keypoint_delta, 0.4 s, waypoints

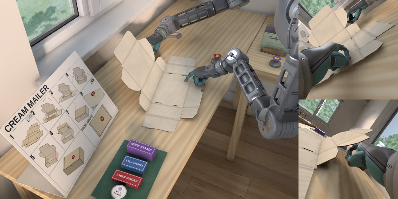R -28 845 1264, -36 79 -50, -48 -62 -63, 0, tips 32 78 95, 29 109 121, 5 40 64, -10 37 59. L 203 876 1088, -18 98 5, 96 18 -23, 0, tips 32 -78 94, 29 -110 121, 6 -40 64, -10 -38 59. Base. Camera 873, -2 66 75, 100 2 0

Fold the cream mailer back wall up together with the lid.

R526456477550515505559519497t500500500i500501499m500500500r500500500 L501506500507501496507502497t501501500i499512505m500500500r500500500 B500500500
